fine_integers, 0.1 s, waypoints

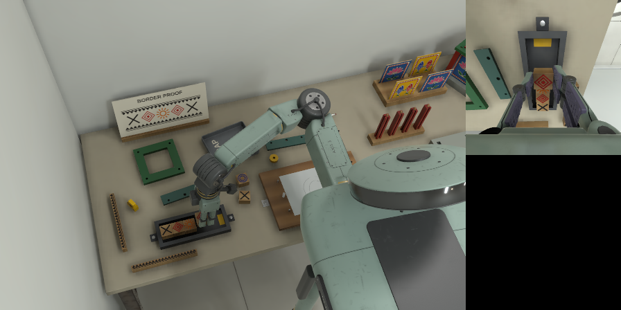R 420 361 73, -1 9 -100, -100 -7 0, 35. Base. Camera -251 450 1446, 53 -13 -84, -21 -98 2
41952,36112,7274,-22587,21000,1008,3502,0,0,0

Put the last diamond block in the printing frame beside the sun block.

42058,36068,7242,-22500,21051,1048,48,-24,-57,3
